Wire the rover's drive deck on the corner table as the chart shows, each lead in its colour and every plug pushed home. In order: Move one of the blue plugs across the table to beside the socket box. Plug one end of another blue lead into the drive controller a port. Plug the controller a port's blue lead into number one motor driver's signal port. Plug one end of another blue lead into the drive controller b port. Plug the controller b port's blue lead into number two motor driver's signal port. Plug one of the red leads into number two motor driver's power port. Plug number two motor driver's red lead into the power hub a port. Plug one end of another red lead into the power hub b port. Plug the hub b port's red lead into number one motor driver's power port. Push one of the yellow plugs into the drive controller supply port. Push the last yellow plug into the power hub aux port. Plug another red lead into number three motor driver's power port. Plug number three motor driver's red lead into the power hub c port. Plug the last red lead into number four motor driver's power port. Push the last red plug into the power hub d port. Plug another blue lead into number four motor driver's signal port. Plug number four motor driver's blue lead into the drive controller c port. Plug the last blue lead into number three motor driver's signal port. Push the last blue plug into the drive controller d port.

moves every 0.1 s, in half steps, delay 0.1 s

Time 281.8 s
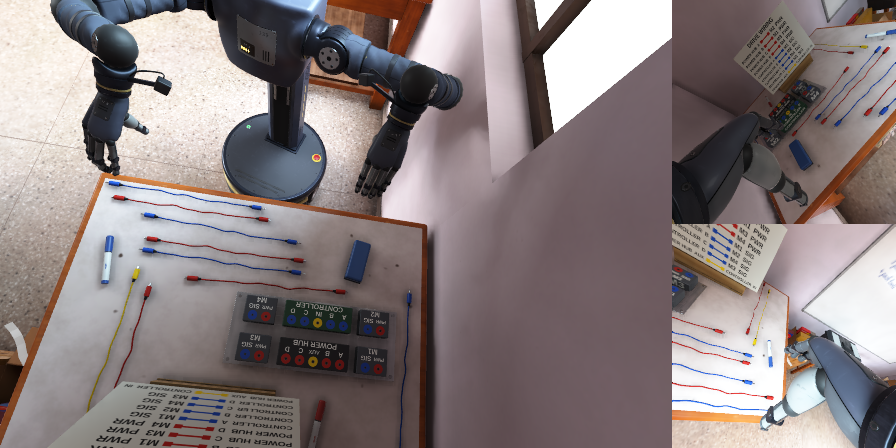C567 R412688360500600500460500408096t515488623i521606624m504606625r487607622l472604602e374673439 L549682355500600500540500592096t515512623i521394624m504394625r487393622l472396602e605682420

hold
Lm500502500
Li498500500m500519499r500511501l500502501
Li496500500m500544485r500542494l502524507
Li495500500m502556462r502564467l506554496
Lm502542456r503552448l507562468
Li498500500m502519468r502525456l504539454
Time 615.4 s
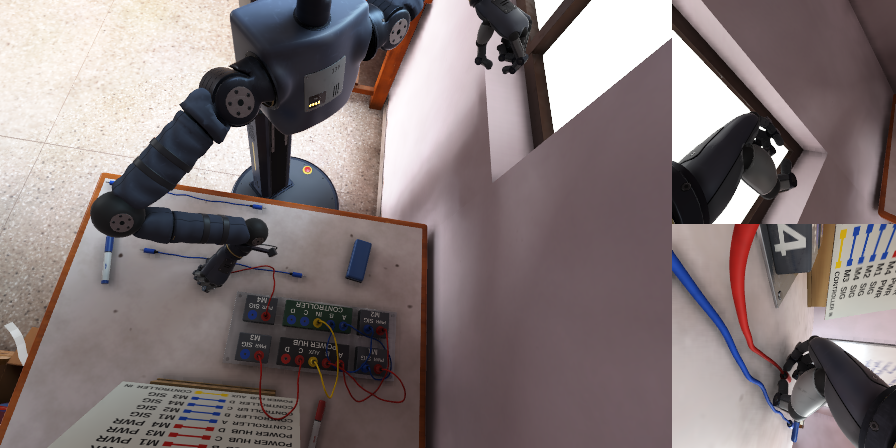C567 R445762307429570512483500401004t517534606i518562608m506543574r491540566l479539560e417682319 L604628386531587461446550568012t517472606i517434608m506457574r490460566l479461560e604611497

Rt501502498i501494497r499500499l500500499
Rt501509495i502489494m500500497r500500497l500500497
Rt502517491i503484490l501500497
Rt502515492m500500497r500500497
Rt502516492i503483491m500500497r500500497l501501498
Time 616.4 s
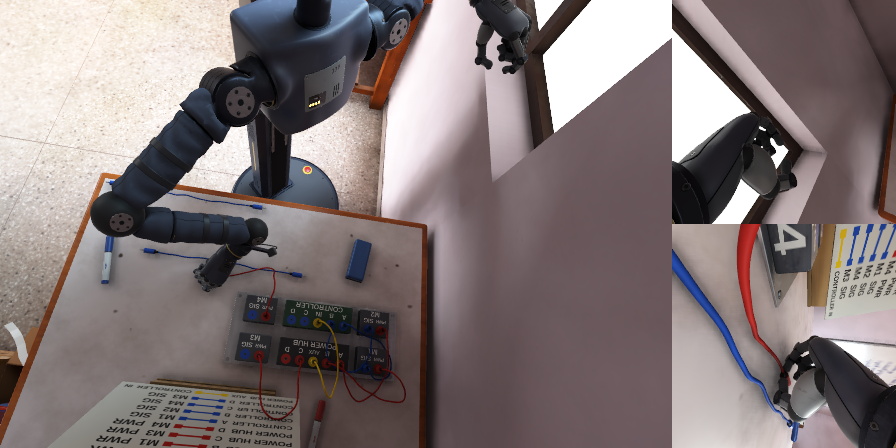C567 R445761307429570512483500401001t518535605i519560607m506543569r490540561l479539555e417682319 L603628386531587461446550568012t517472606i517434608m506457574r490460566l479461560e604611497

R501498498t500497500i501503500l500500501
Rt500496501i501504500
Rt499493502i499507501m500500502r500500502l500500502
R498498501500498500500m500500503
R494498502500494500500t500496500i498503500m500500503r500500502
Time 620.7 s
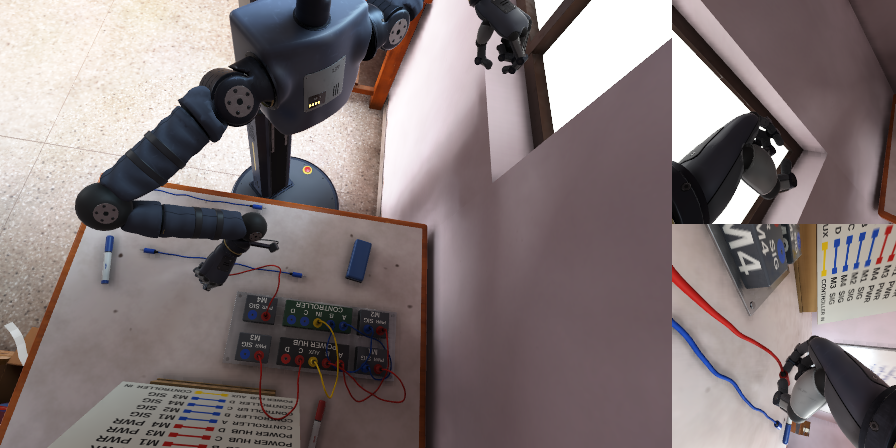C567 R451748305438577515481504402003t518534606i519559608m507544563r490542556l478542551e414674319 L603628386531587461446550568012t517472606i517434608m506457574r490460566l479461560e604611497

R579406477504532463500t500508496r500502499
R577406478501532462500t500510495i501490494
R577406478498534459500t501512494i502488493
R577408478493534456500t501514493i503487492
R575408478490534453500t501515492i503485491e511480488
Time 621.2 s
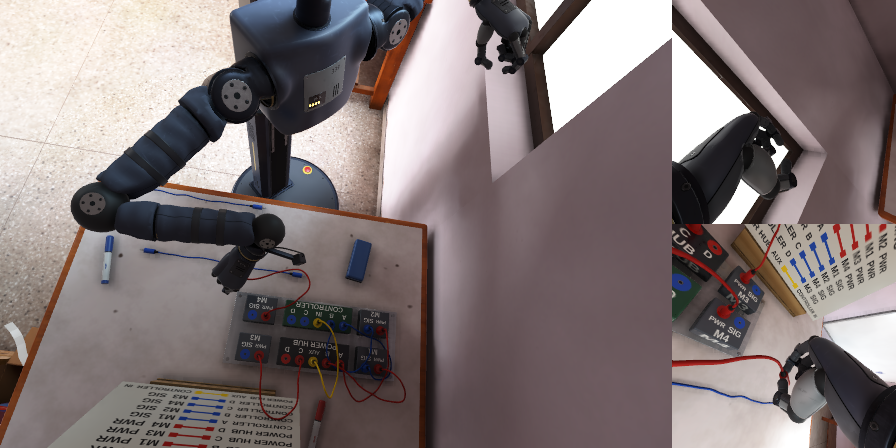C567 R474723300477593528456515411003t518534606i519559608m507545562r490543555l478542551e416669316 L603628386531587461446550568012t517472606i517434608m506457574r490460566l479461560e604611497

R572410477487534454500t501517490i503484489
R571412473483534455500
R570420463478536459500t502518490i503482489
R567428449472538460500
R562440434469538465500t502516491i503484490
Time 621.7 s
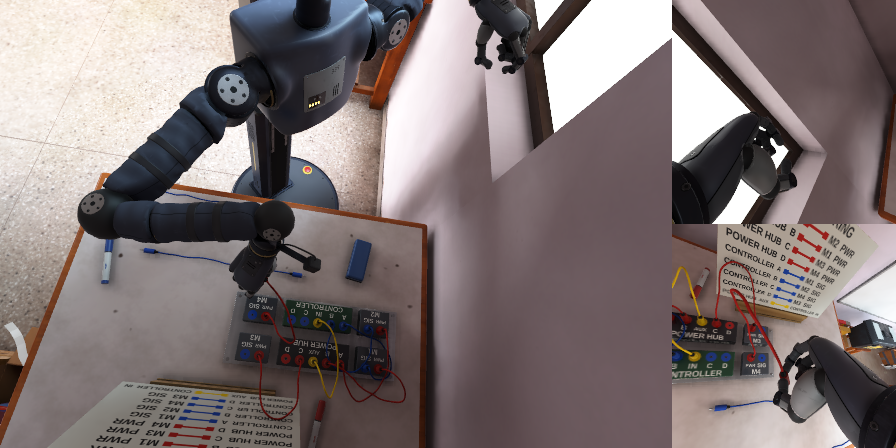C567 R493703291518597513439522424003t518534606i519559608m507545562r490543555l478542551e420667313 L603628386531587461446550568012t517472606i517434608m506457574r490460566l479461560e604611497

R556450419464538471500t502515492i503485490e542502473
R547468405463542473500t502516491e541498476
R541486397464544475500t502518490i504483489e538506479
R530512395466544477500i504482488
R517540401466546477500
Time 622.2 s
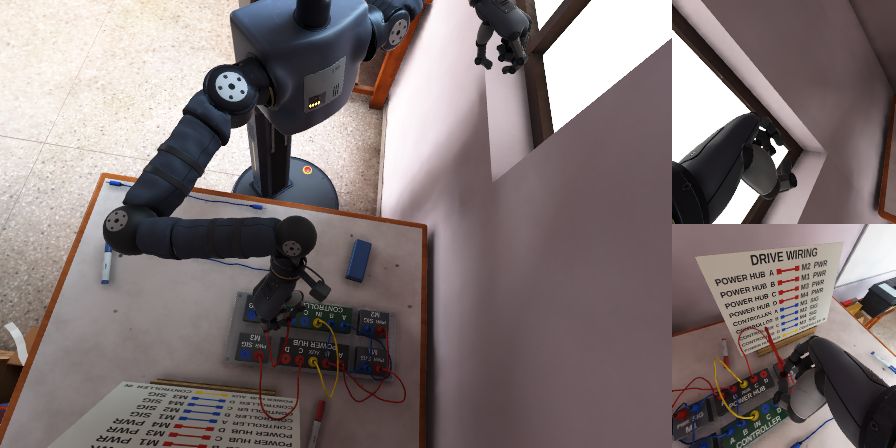C567 R507694263541585467417519448003t518534606i518558608m507545562r490543555l478542551e434670305 L604628386531587461446550568012t517472606i517434608m506457574r490460566l479461560e604611497

R507570417466546475500
R501594437466544477500
R495610462466536485500
R496618485472522496500e517574516
R496616499479506506500e513592530
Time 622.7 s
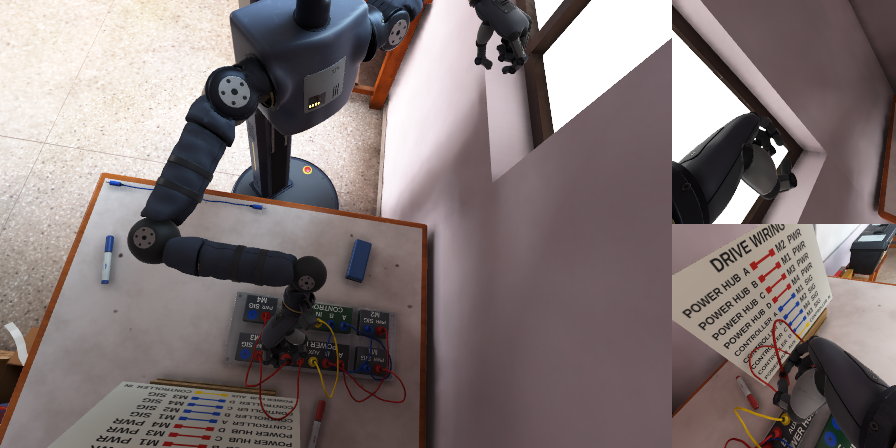C567 R508717247536564432407522472003t518534606i518558608m507545562r490543555l478542551e439684306 L603628386531587461446550568012t517472606i517434608m506457574r490460566l479461560e604611497

R494608508492488521500e504586534
R493594510501476531500e497554526
R494574508505474532500i504483488
R496560507505480524500t501513493i503487491
R499548504504490513500t501509496i502490495l500501499
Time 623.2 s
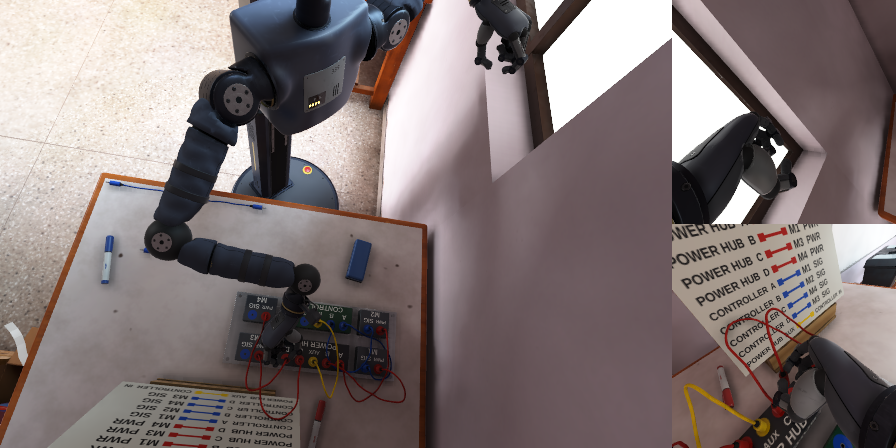C567 R507739249532571437410502457003t518534606i518558608m507545562r490543555l478542551e439696312 L603628386531587461446550568012t517472606i517434608m506457574r490460566l479461560e604611497

R501534502502496506500
R500518500
Rl501499500
hold
hold
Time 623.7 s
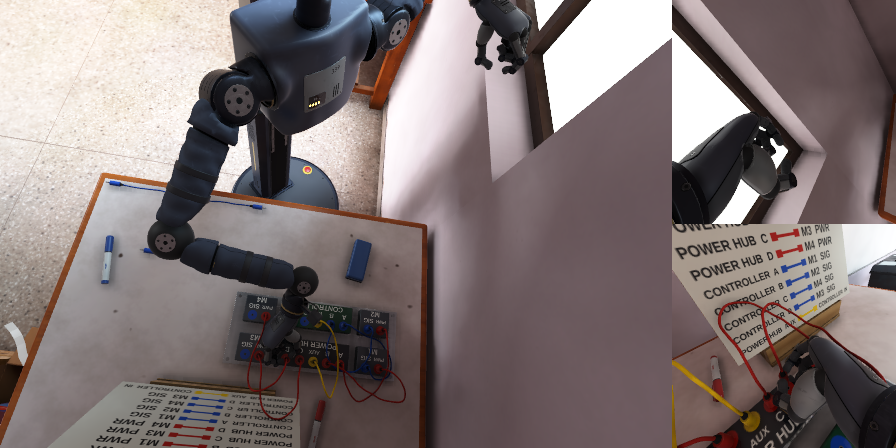C567 R507744249531572438411500455003t518534607i519558609m507545562r490544555l478542550e440698312 L603628386531587461446550568012t517472606i517434608m506457574r490460566l479461560e604611497

hold
hold
hold
R500504500
R501508502499500498500
R501510502
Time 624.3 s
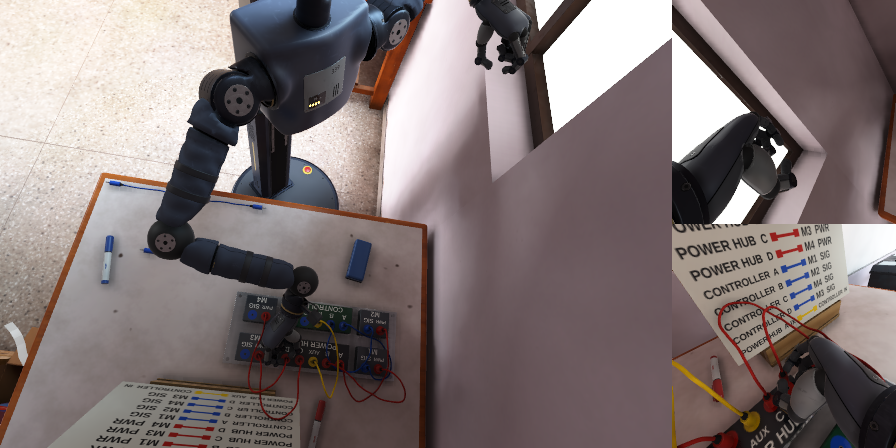C567 R507745249531572438411500455003t518534607i519558609m507545562r490544555l478542550e440698312 L603628386531587461446550568012t517472606i517434608m506457574r490460566l479461560e604611497

R500510500
R500510500
R501510502
hold
Rt501511495i502490494
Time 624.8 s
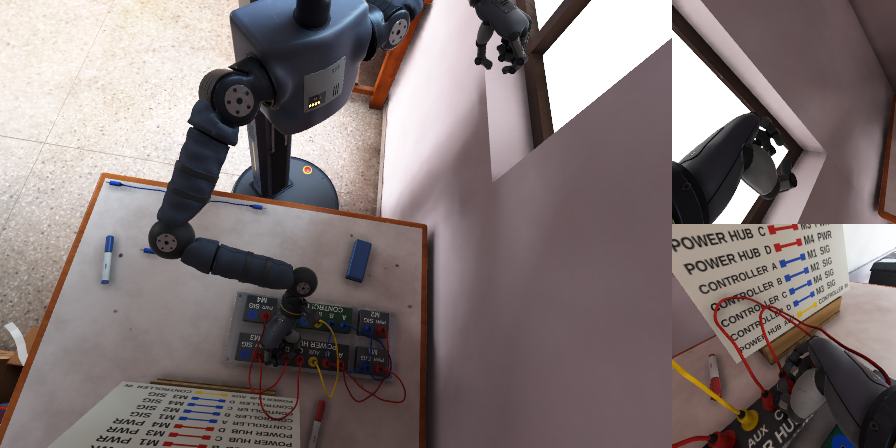C567 R507747249532571437411500455003t518534607i519558609m507545562r490544555l478542550e440699313 L603628386531587461446550568012t517472606i517434608m506457574r490460566l479461560e604611497

Rt501512494i502488493
Rt501514493i502486492
Rt501516491i502485490
Rt502517490i503483489
Rt502519489i502482487
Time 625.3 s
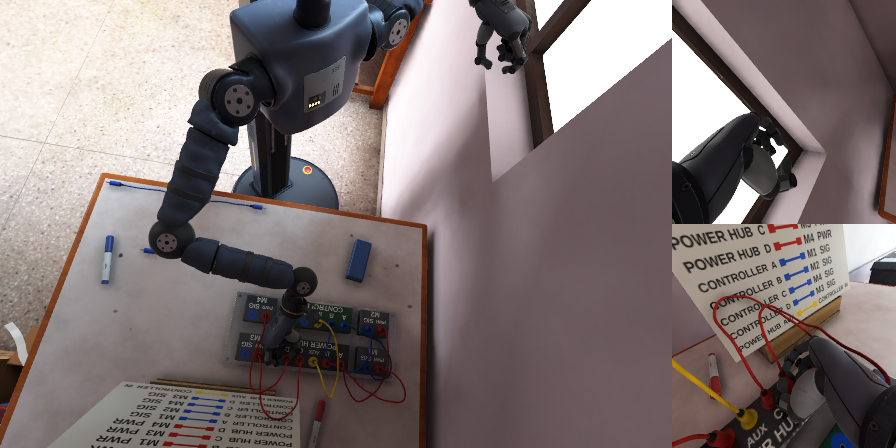C567 R507747249532571438411501455002t518534606i520558609m507545562r490544555l478542550e440699313 L603628386531587461446550568012t517472606i517434608m506457574r490460566l479461560e604611497

Rt502517491i502483489
Rt502519489i503482487
hold
hold
Rt502517490i503483489
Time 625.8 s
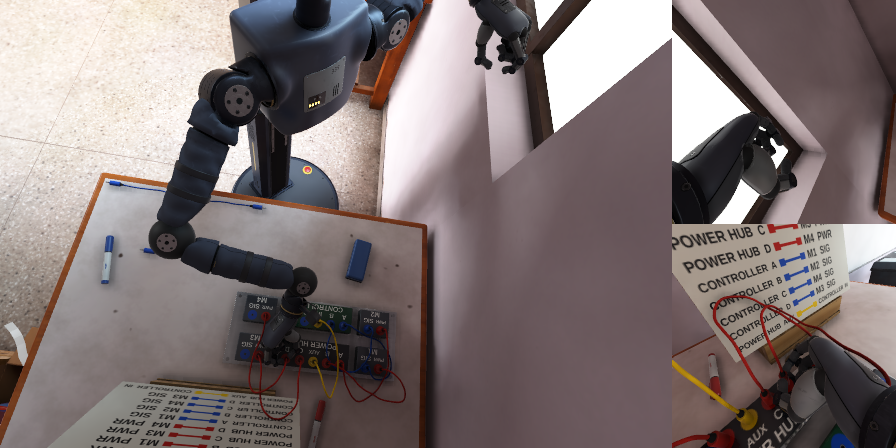C567 R507747249532571438411501455002t518534607i519558609m507545562r490544555l478542550e440699313 L603628386531587461446550568012t517472606i517434608m506457574r490460566l479461560e604611497

Rt502519489i503482487
hold
R501502502
R501504504
R501508504e502514508
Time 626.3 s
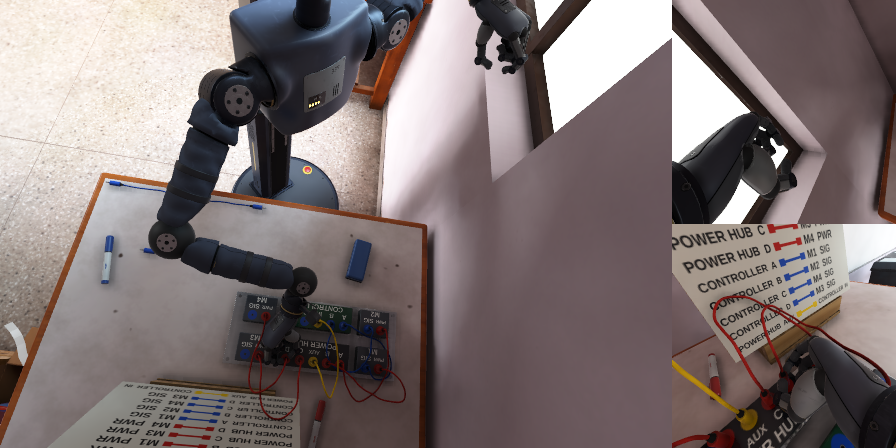C567 R507747249532571438411500455002t518534607i518558609m507545562r490544555l478542550e440699313 L603628386531587461446550568012t517472606i517434608m506457574r490460566l479461560e604611497

R501512504500500500500e501518510
R501512502e502512508
R500512500
R501514502
R501514504
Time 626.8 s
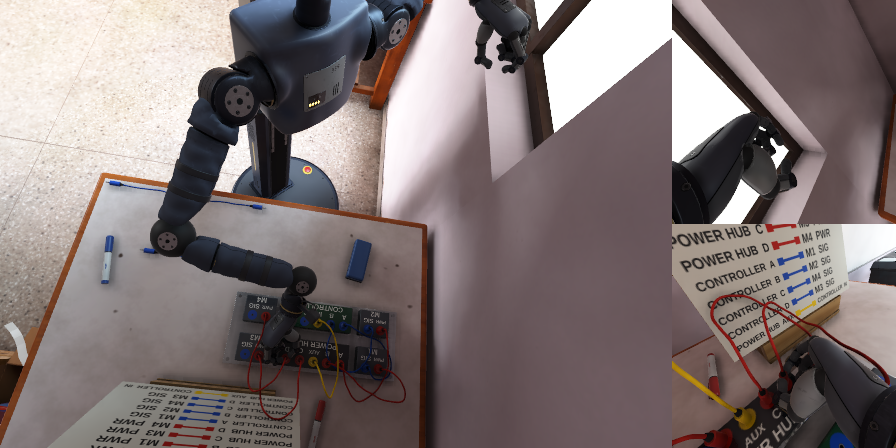C567 R506748249532571437411500455003t519534607i519558608m507545562r490544555l478542550e440701314 L603628386531587461446550568012t517472606i517434608m506457574r490460566l479461560e604611497

R505514503
hold
R506514498
hold
R502508501
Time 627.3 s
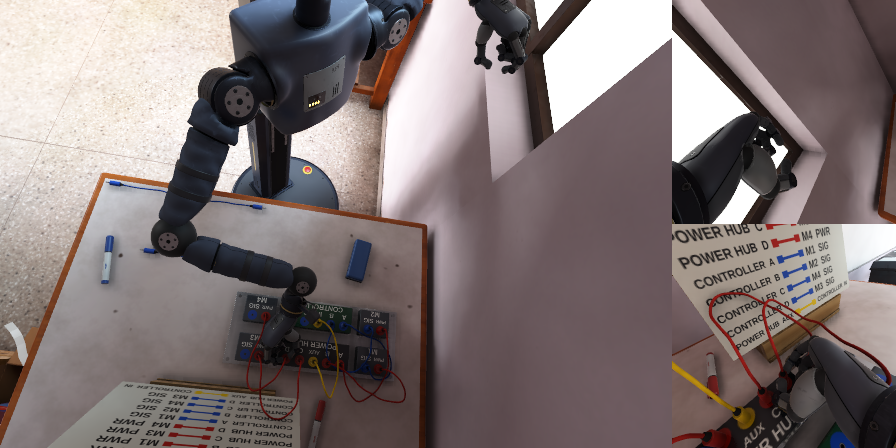C567 R507749249531571437410500455003t520534607i519558608m507545562r490544555l478542550e440702314 L603628386531587461446550568012t517472606i517434608m506457574r490460566l479461560e604611497

Re500510506
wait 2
Rt500518489i503483490
R501508502t500509496i502491496
R500506500500500500500t500499500i500499500
R500504500t500498500i499502500
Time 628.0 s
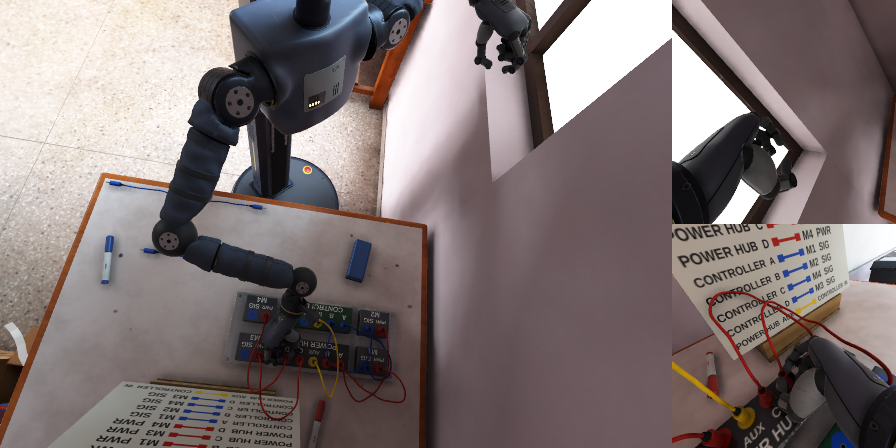C567 R507749249532571437411500455003t520534607i520558608m507545562r490544555l478542550e440703315 L603628386531587461446550568012t517472606i517434608m506457574r490460566l479461560e604611497

R500500500t499497500i499503500
R498486501t500496500i499504500
R497470503t499495500i499507500m500499503r500498502l500499502
R490454517t499497500i499505500m500498507r500499504l500498505
R484440532t498498500m500499509r500498507l500499504
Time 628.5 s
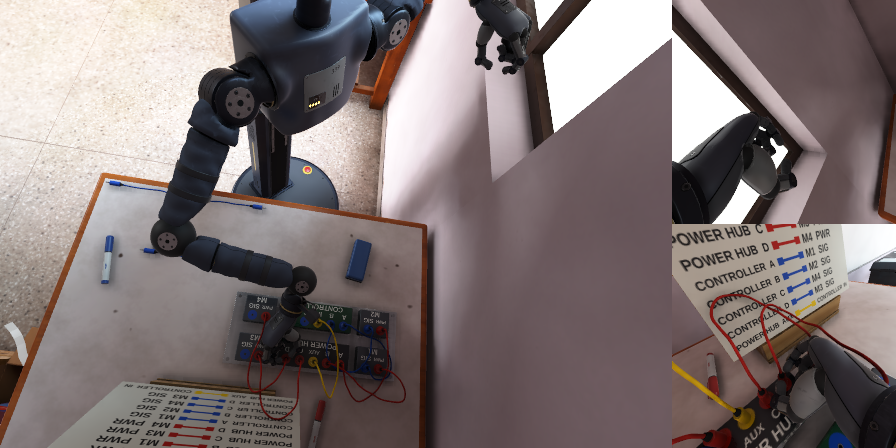C567 R506746250532571437411500455011t519529607i518564608m507544564r490542556l478541551e438701315 L604628386531587461446550568012t517472606i517434608m506457574r490460566l479461560e604611497

R477420542m500499507r500500505l501499506
R476408547t499500500m500500505r500499502e461456495
R486430537501492496500r500500502l501499504
R497460526500480492500l500500502
R503472524500466487500r500500502
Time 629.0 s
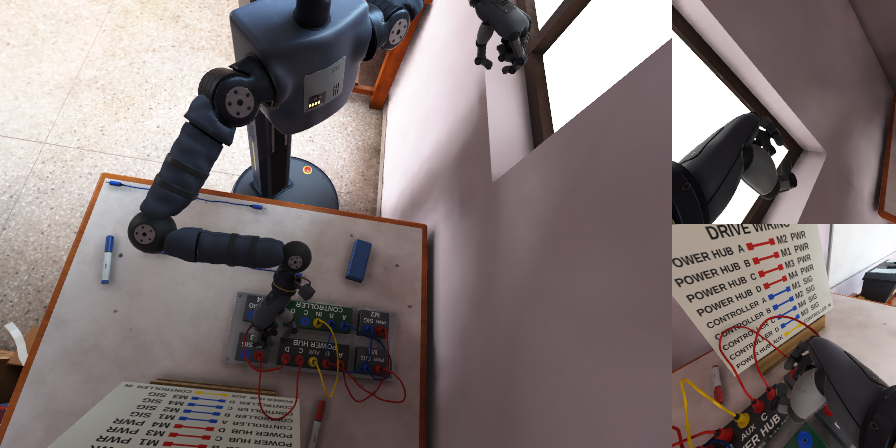C567 R502727261536570439413502452012t518528607i517566608m507543573r490541563l479539558e428691315 L603628386531587461446550568012t517472606i517434608m506457574r490460566l479461560e604611497

R506464529502456485500m500500501r500500502l500500501
R508460535503450482500
R509460537506448484500r500499501
R506462534509446489500r500499501
R505464530510446493500
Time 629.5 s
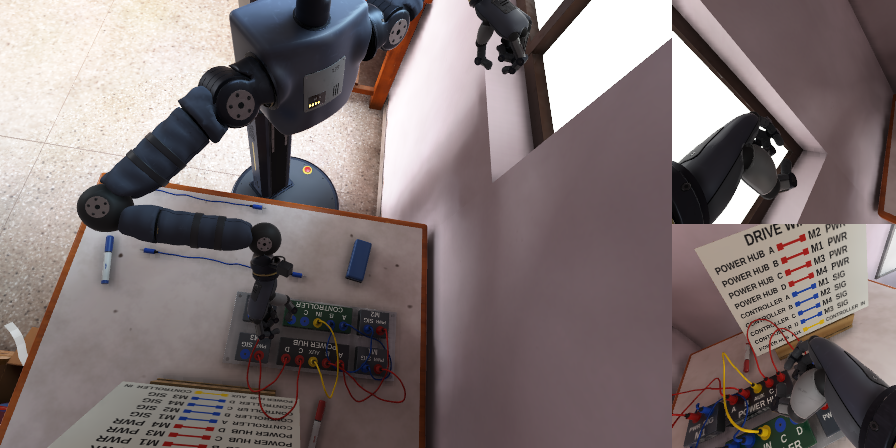C567 R505717270566565462441514421012t518528607i517566608m507543574r490541565l479539560e410667322 L603628386531587461446550568012t517472606i517434608m506457574r490460566l479461560e604611497

R501470525509444502500
R500476521509442510500
R496480514507442517500
R495482510502444520500
R496484507498444521500
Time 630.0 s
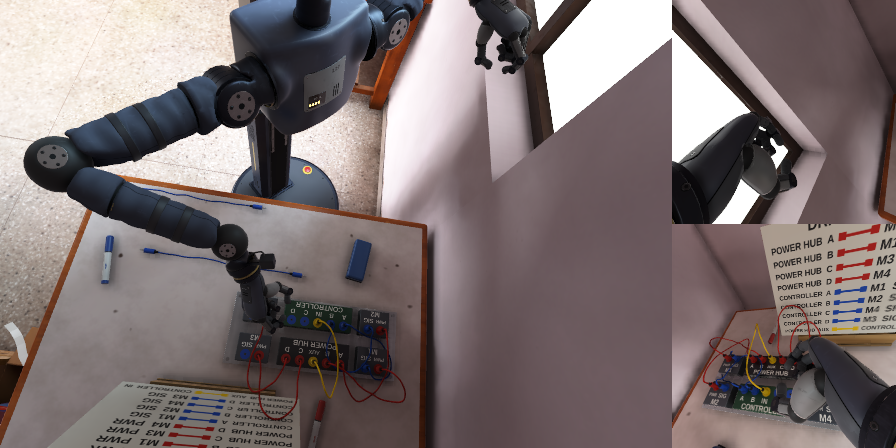C567 R505711277571570500481519404012t518528607i517566608m507543574r490540566l479539560e404649328 L603628386531587461446550568012t517472606i517434608m506457574r490460566l479461560e604611497

R498484509496444522500e504476501
R496484509494444523500e502490499
R497486511494444521500
R497488511492444521500
R500488513489444520500
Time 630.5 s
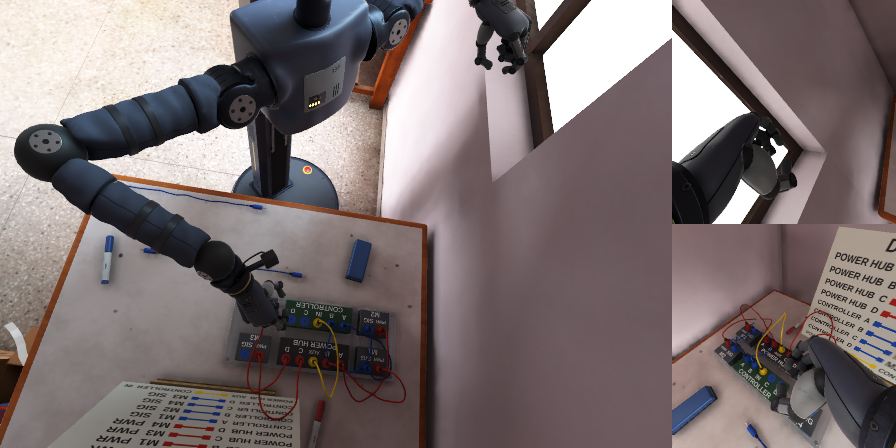C567 R503707281545584529531516406012t518528607i517566608m507543574r490540566l479539560e405646328 L603628386531587461446550568012t517472606i517434608m506457574r490460566l479461560e604611497

R500490513487446518500
R501494512485446519500
R503500512484446517500
R505504511482446516500
R507506510481446512500
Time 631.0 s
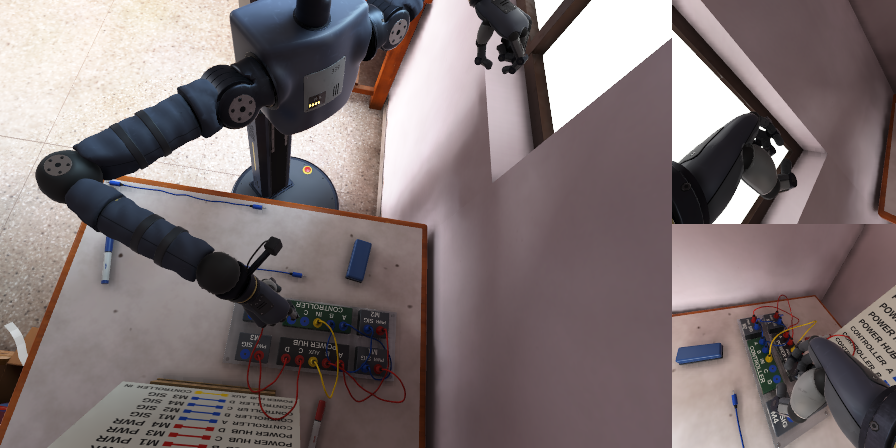C567 R502706284514594532570513430012t518528607i517566608m507543574r490540566l479539560e408663323 L603628386531587461446550568012t517472606i517434608m506457574r490460566l479461560e604611497

R509508510480446510500
R510510512478446511500
R510510512478446509500
R510512512477446507500
R510512512476448503500
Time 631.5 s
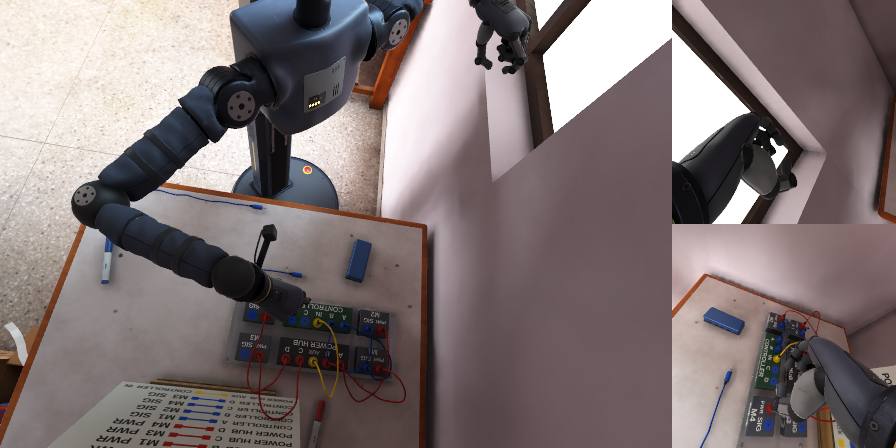C567 R504709286493599514595511470012t518528607i517566608m507543574r490540566l479539560e415676319 L604628386531587461446550568012t517472606i517434608m506457574r490460566l479461560e604611497

R508510512477448500500
R508510512477448498500
R508512514478448496500
R508512514477448494500
R508512512477448492500
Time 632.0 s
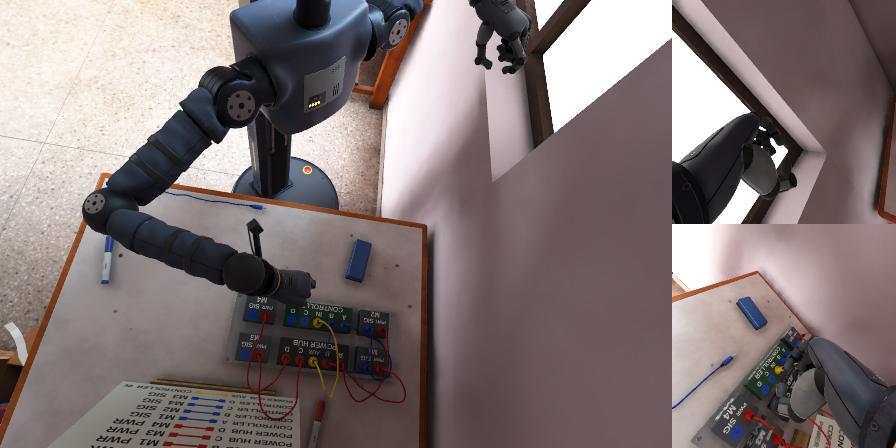C567 R506712289494599489598508516012t518528607i517566608m507543574r490540566l479539560e416678319 L603628386531587461446550568012t517472606i517434608m506457574r490460566l479461560e604611497

R506516515478448490500
R506524519478448488500
R507532523477450484500
R506544529477452480500
R506554534477454478500
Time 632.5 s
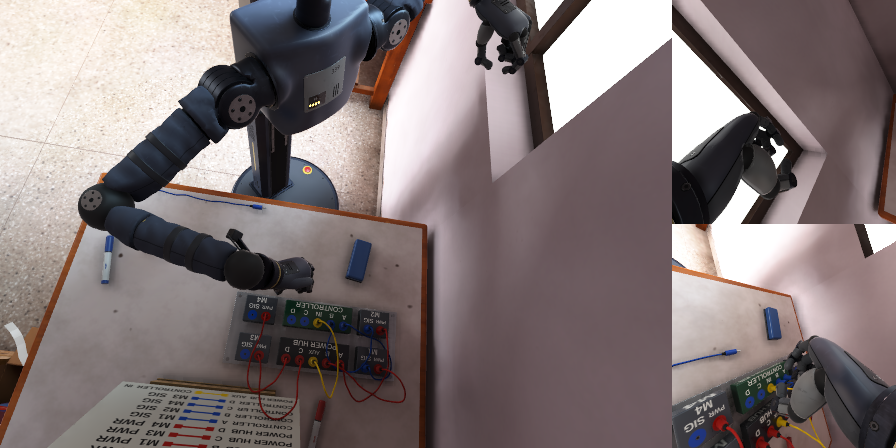C567 R509718293515594469581506558012t518528607i517566608m507543574r490540566l479539560e411677322 L603628386531587461446550568012t517472606i517434608m506457574r490460566l479461560e604611497

R505562538478456473500e476474519
R503566541481456470500e479490521
R503570541482456468500
R505572538484458467500
R504570534488462472500
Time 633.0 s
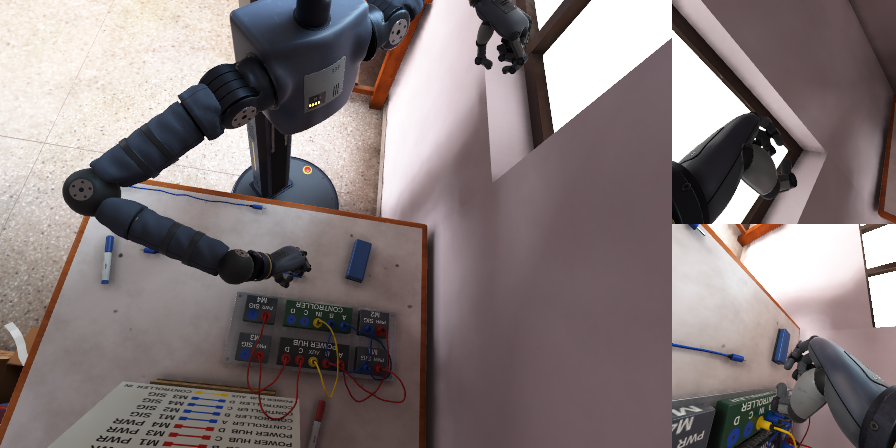C567 R512735303552579467553501585012t518528607i517566608m507543574r490540566l479539560e406681330 L604628386531587461446550568012t517472606i517434608m506457574r490460566l479461560e604611497

R501568527492470479500
R503560516494484487500
R502546506
R501526502500498500500
hold
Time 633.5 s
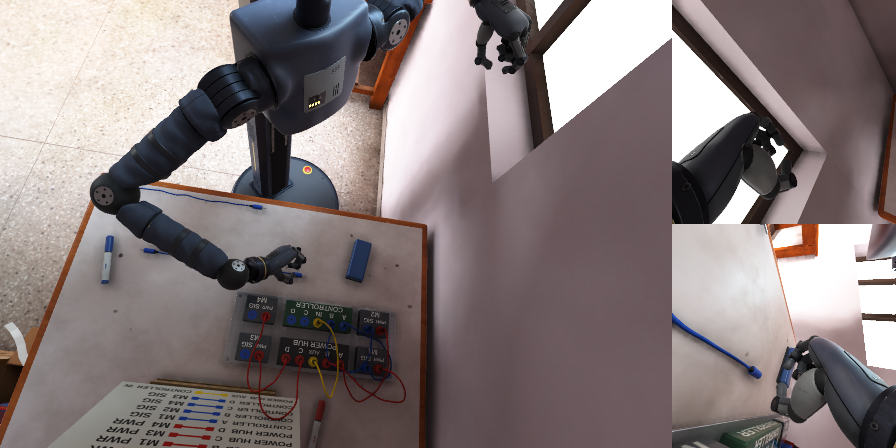C567 R513750308567569473538500593012t518528607i517566608m507543574r490540566l479539560e409696336 L604628386531587461446550568012t517472606i517434608m506457574r490460566l479461560e604611497

hold
hold
R501518498
R501538498499500502500
R501542498
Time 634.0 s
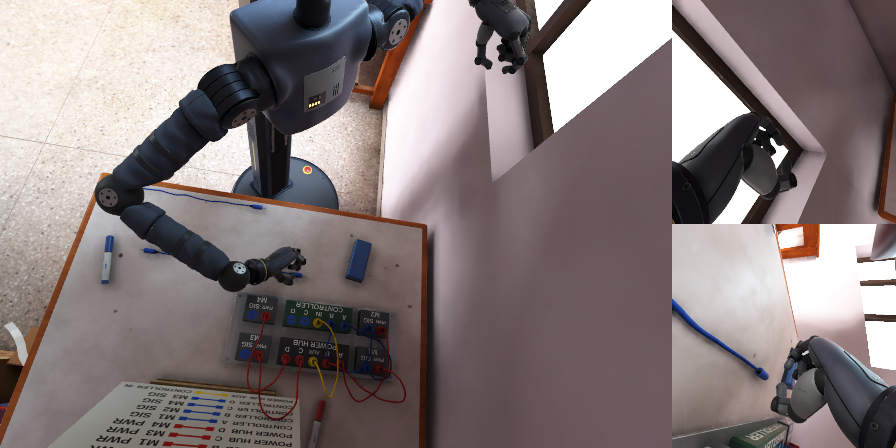C567 R513754308567570473537500593012t518528607i517566608m507543574r490540566l479539560e410699336 L603628386531587461446550568012t517472606i517434608m506457574r490460566l479461560e604611497

R500536500
R500528500
R500522500
R500516500e504504499
R500510500
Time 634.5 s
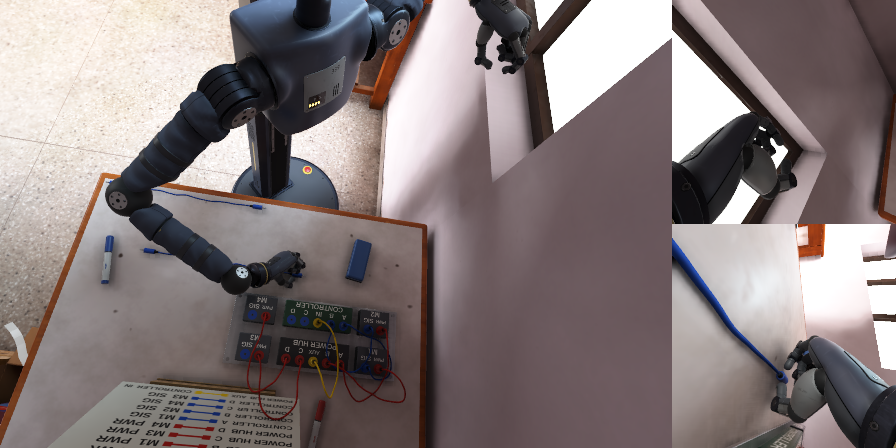C567 R513761308566570473537500593012t518528607i517566608m507543574r490540566l479539560e412703338 L603628386531587461446550568012t517472606i517434608m506457574r490460566l479461560e604611497

R499504498
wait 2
Ri500500499
Rt500504500i500495500
R500504500t500505500
Ri501495500
Ri501495500
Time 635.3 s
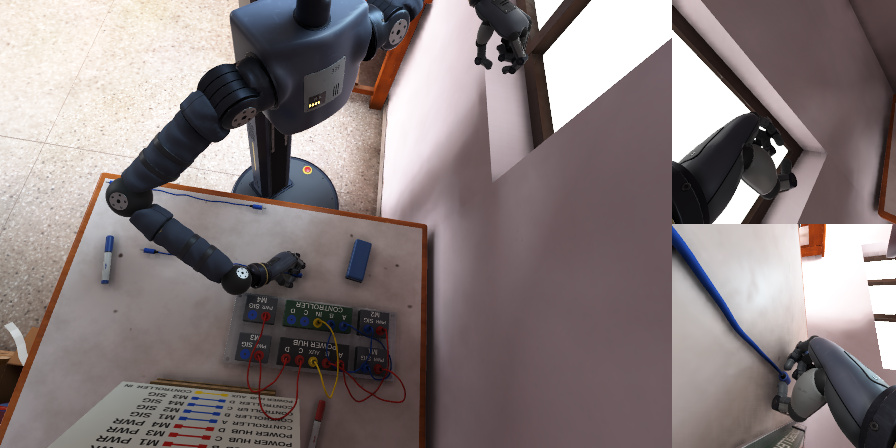C567 R513762308567570473537501593007t517532606i518563608m507543574r490540566l479539560e412703338 L603628386531587461446550568012t517472606i517434608m506457574r490460566l479461560e604611497

Ri501495500
Rt500501500i500495500
R498506499t500499500i500499500
Rt501505497i501494497m500500498r500500499l500500499
Rt502512493i503488493m500500497r500500497l500500497
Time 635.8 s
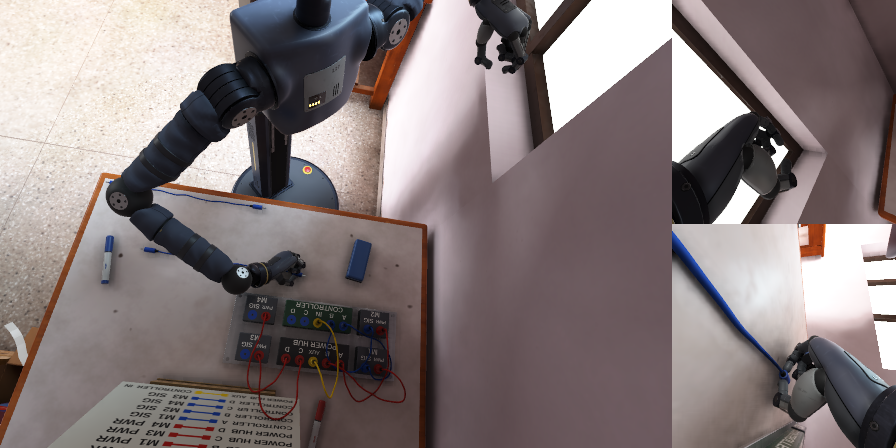C567 R513761308567570473537501593004t517533606i518561608m507543574r490540566l479539560e412703338 L603628386531587461446550568012t517472606i517434608m506457574r490460566l479461560e604611497

Rt502516491i503483490m500500497l501500497
Rm500500497r500500497
Rt502515492i502483490m500500497r500500497l501501497
Rt502516492i502482489m500500497
Rm500500497r500500497
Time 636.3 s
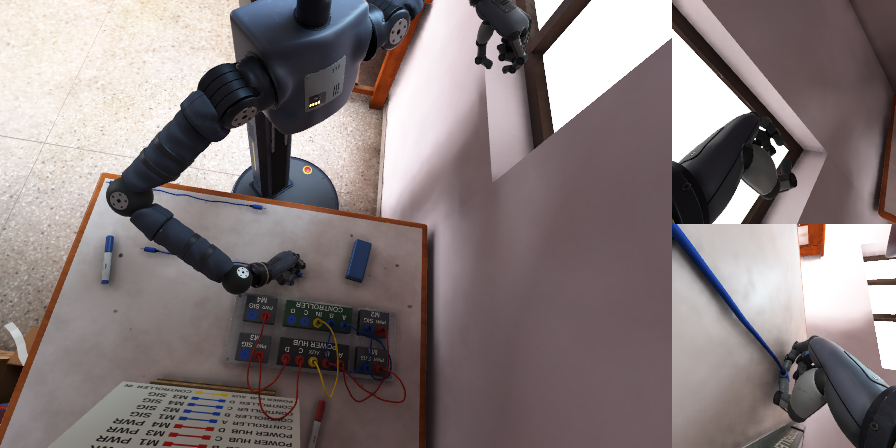C567 R513761308567570473537500593001t518535605i519560608m507543569r491540561l479540556e412703338 L604628386531587461446550568012t517472606i517434608m506457574r490460566l479461560e604611497

Rm500500497r499500497l500500498
hold
R499504498i504482489m500500497r500501498l500500498
R499492498
R499478498
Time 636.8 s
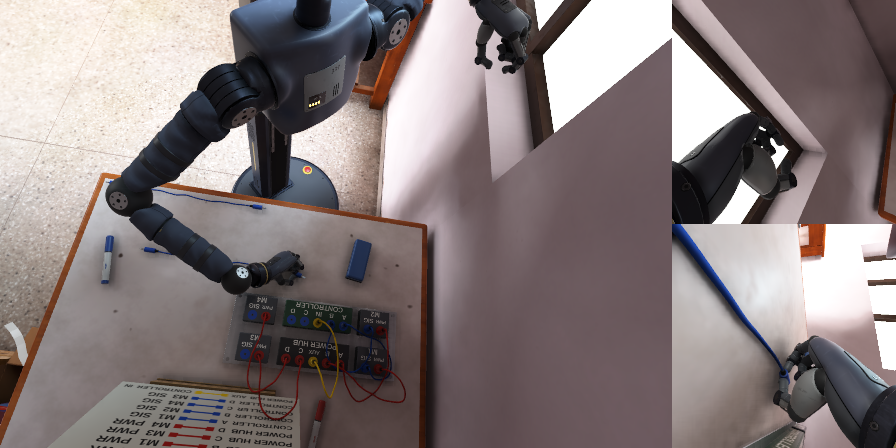C567 R513761308566570473537501593001t518535606i518559608m507543565r490541558l479540552e412702337 L603628386531587461446550568012t517472606i517434608m506457574r490460566l479461560e604611497

R499462498503506503500t501515492i503484490m500501498r499501499l500501499
R496454501505514511500t501510495i503488493r499501498
R494448502511528518500t500506497i501491495l500501499
R493444498517538522500m500501499r500501499l500501499
R493444498520542525500r500502499
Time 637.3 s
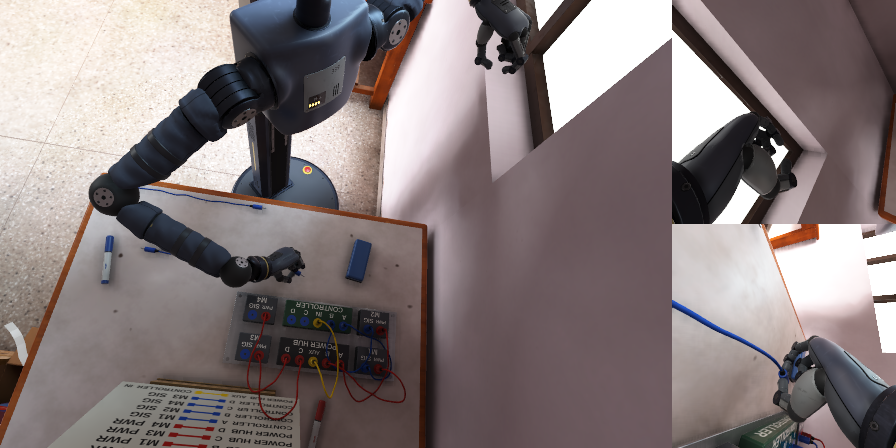C567 R511749307552579468554499584002t518534606i518559608m507544563r490542556l478541551e407689333 L603628386531587461446550568012t517472606i517434608m506457574r490460566l479461560e604611497

R491446496522542525500m500501500
R489448497521544523500
R486448496520544525500
R484452494517542528500
R479454492513540530500
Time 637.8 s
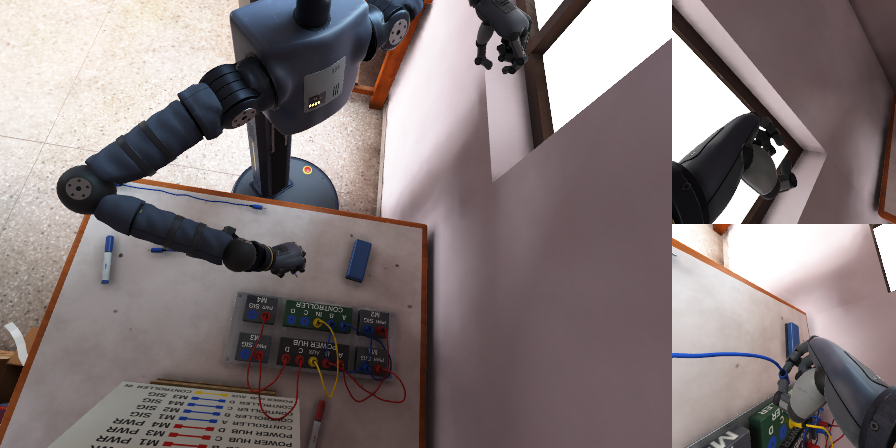C567 R507737306522592469580502560003t518534606i518559608m507545562r490543555l478542551e406671326 L603628386531587461446550568012t517472606i517434608m506457574r490460566l479461560e604611497

R476458488509540531500
R473462487508540533500
R473464487508540535500t500508496i502491494
R473464487508538535500t500510495i502489493
R473464487510538535500t501512494i503488492
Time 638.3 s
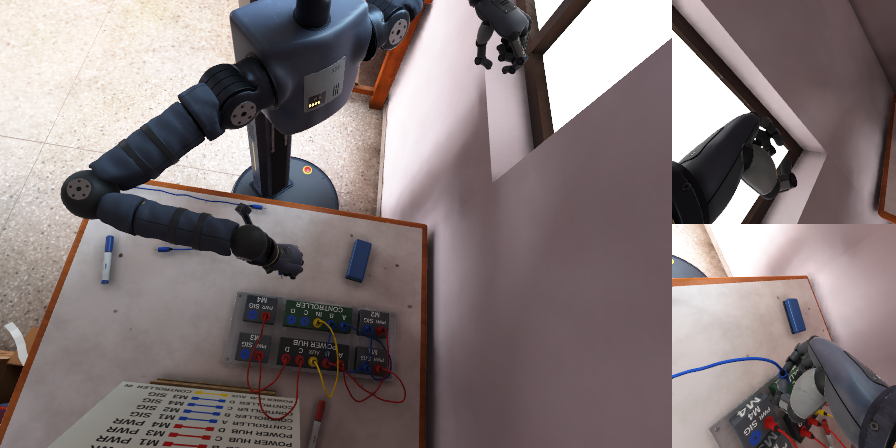C567 R498726303480595477593526527003t518534606i518559608m507545563r490543555l478542551e410675323 L603628386531587461446550568012t517472606i517434608m506457574r490460566l479461560e604611497

R471468486514540533500t501514493i503486491
R472470483519544530500t501515492i503484490
R474474481522548527500t502516491i501483488
R474482474526550519500
R475492470531554512500
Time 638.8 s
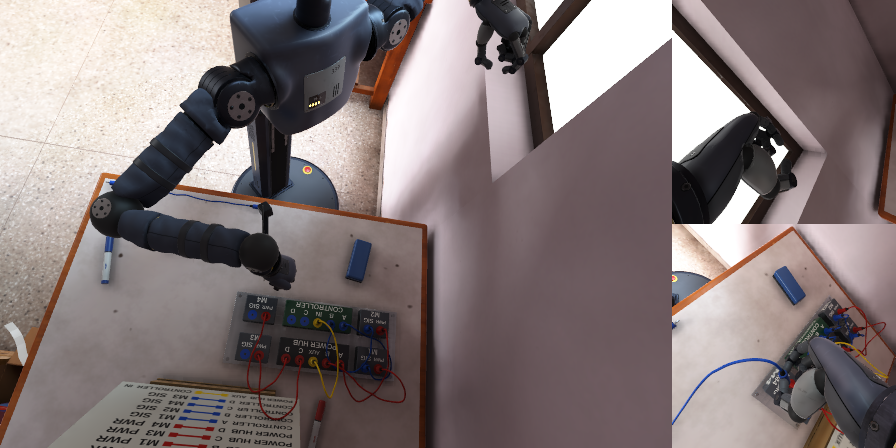C567 R491718300454589504589546498003t517535606i518559608m507545563r490543555l478542551e417682318 L604628386531587461446550568012t517472606i517434608m506457574r490460566l479461560e604611497

R477498465533556505500t502515491i504484489
R479502462533556499500t501510494i503488492m500500499
R479506462532558495500t501506497i502492495
R479508462531558491500
R479512462527556484500
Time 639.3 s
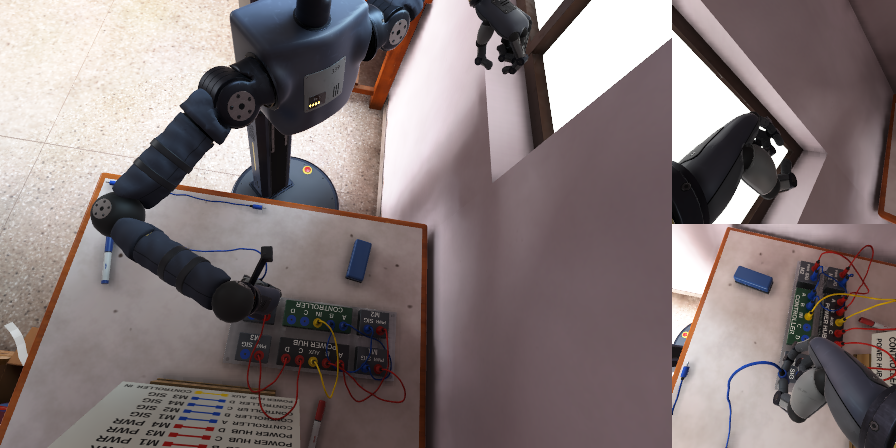C567 R485718291472578555578552466003t518534606i520559608m507545562r490543555l478542551e417681319 L604628386531587461446550568012t517472606i517434608m506457574r490460566l479461560e604611497

R481518464520554477500m500500501
R486522473512542476500e460458526
R492522479503530474500
R497524482497524474500e470474525
R499532484492522471500t500509496i501490494e476534538
